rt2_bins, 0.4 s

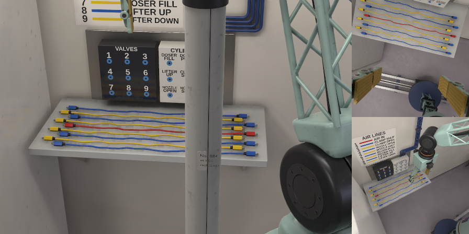R 583 352 424, 0 0 -100, 8 -100 0, 135. Camera -681 174 856, 87 10 -48, 11 -99 -1

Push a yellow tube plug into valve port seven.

0 165 174 86 128 124 179 160
